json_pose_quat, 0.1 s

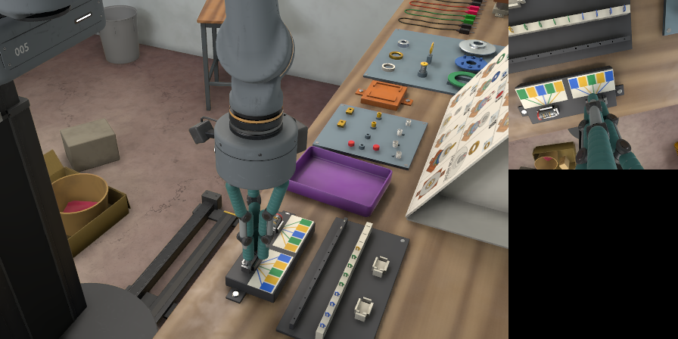R 522 -31 848, 0 -3 -100, 53 -85 2, 8. Camera 760 -522 1391, -35 72 -60, 90 43 -1
{"arm": {"position": [0.522, -0.031, 0.848], "rotation": [0.013, 0.961, 0.277, -0.003], "gripper": 0.008}}

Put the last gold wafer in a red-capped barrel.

{"arm": {"position": [0.528, -0.027, 0.855], "rotation": [0.013, 0.961, 0.276, -0.003], "gripper": 0.009}}
